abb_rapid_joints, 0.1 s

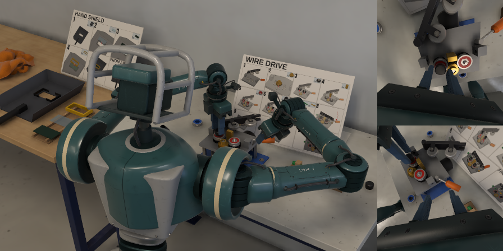R joints 78 56 -76 105 -89 61 -11, 515 -162 155, 31 49 -82, 85 -53 0, 45. L joints 84 8 -77 68 -100 99 21, 529 12 142, -1 1 -100, -61 -79 0, 32. Torso joints 379. Base. Camera -995 -629 1268, 74 37 -56, 41 -91 -6
T_ROB_R: MoveAbsJ [78.0,55.6,-76.3,105.1,-89.4,60.8,-10.9], vmax, fine, tool0;
T_ROB_R: g_MoveTo 44.7;
T_ROB_L: MoveAbsJ [84.5,8.2,-77.5,68.1,-99.5,99.3,21.1], vmax, fine, tool0;
T_ROB_L: g_MoveTo 32.0;
Set_torso [378.6];
Set_base [0.0,0.0,0.0];

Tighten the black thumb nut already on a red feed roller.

T_ROB_L: MoveAbsJ [84.0,7.9,-76.6,67.8,-100.4,100.1,49.4], vmax, fine, tool0;
Set_base [-0.2,0.0,0.0];
